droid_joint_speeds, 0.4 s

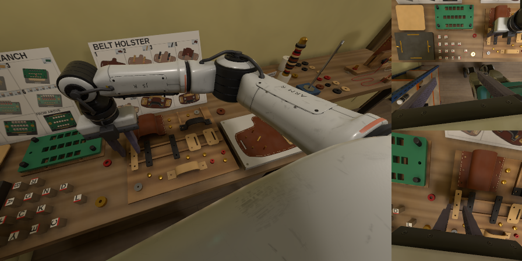R joints 82 1 -85 76 -98 93 83, 453 59 53, 0 0 -100, -14 -99 0, 36. L joints 142 68 -100 118 126 -114 56, 300 309 314, 0 0 -100, 0 -100 0, 128. Torso joints 370. Base. Head -25 52. Camera 138 -33 474, 56 -26 -79, -43 -90 0

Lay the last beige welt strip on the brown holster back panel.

[0.00, 0.00, 0.00, 0.00, 0.00, 0.00, 0.00, 0.72, 0.00, 0.00, 0.00, 0.00, 0.00, 0.00, 0.00, 0.00, 0.000, 0.000, 0.000, 0.000, 0.00, 0.00]
